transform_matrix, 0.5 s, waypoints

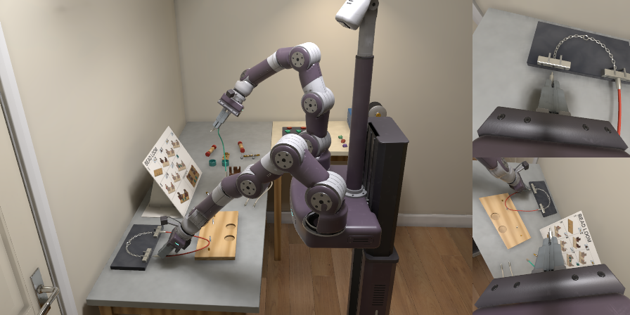R 433 -301 410, 60 29 -75, 80 -26 54, 3. L 622 34 35, 68 -1 -73, -3 -100 -1, 3. Base. Camera 226 1294 1021, 8 -90 -43, -100 -7 -4
right matrix: 0.033 0.799 0.601 0.433 0.923 -0.256 0.289 -0.301 0.384 0.545 -0.745 0.410; gripper: 0.003
left matrix: 0.733 -0.027 0.679 0.622 -0.023 -1.000 -0.014 0.034 0.680 -0.005 -0.734 0.035; gripper: 0.003
base: 0.000 0.000 0.000

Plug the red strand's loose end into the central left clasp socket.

right matrix: 0.033 0.799 0.601 0.433 0.922 -0.256 0.289 -0.301 0.385 0.545 -0.745 0.410; gripper: 0.000
left matrix: 0.723 -0.076 0.687 0.637 -0.060 -0.997 -0.047 0.035 0.688 -0.007 -0.725 0.036; gripper: 0.000
